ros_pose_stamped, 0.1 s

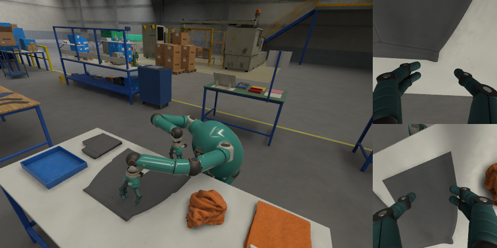R 382 93 140, 0 0 -100, -22 98 0, 67, tips 0 -48 146, 12 37 147, -12 37 147. L 717 237 123, 19 11 -98, -52 86 -1, 66, tips 0 48 146, 12 -36 147, -12 -36 147. Base. Camera 801 935 909, -44 -78 -45, -88 48 5
right_pose: {position: {x: 0.3818, y: 0.0935, z: 0.1396}, orientation: {x: -0.108, y: 0.994, z: 0.001, w: 0.002}}
right_gripper: {position: 0.0672}
right_thumb: {thumb_x: 0.0000, thumb_y: -0.0475, thumb_z: 0.1459}
right_index: {index_x: 0.0115, index_y: 0.0368, index_z: 0.1469}
right_middle: {middle_x: -0.0115, middle_y: 0.0368, middle_z: 0.1469}
left_pose: {position: {x: 0.7173, y: 0.2372, z: 0.1235}, orientation: {x: -0.266, y: 0.958, z: 0.027, w: 0.107}}
left_gripper: {position: 0.0665}
left_thumb: {thumb_x: 0.0000, thumb_y: 0.0476, thumb_z: 0.1458}
left_index: {index_x: 0.0115, index_y: -0.0360, index_z: 0.1467}
left_middle: {middle_x: -0.0115, middle_y: -0.0360, middle_z: 0.1467}
base: {forward: 0.0000, left: 0.0000, turn_left: 0.000}

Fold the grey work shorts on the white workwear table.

right_pose: {position: {x: 0.3714, y: 0.0981, z: 0.1316}, orientation: {x: -0.134, y: 0.991, z: 0.001, w: 0.002}}
right_gripper: {position: 0.0531}
right_thumb: {thumb_x: 0.0000, thumb_y: -0.0386, thumb_z: 0.1459}
right_index: {index_x: 0.0115, index_y: 0.0318, index_z: 0.1469}
right_middle: {middle_x: -0.0115, middle_y: 0.0318, middle_z: 0.1469}
left_pose: {position: {x: 0.7214, y: 0.2360, z: 0.1175}, orientation: {x: -0.262, y: 0.959, z: 0.027, w: 0.107}}
left_gripper: {position: 0.0527}
left_thumb: {thumb_x: 0.0000, thumb_y: 0.0386, thumb_z: 0.1458}
left_index: {index_x: 0.0115, index_y: -0.0310, index_z: 0.1467}
left_middle: {middle_x: -0.0115, middle_y: -0.0310, middle_z: 0.1467}
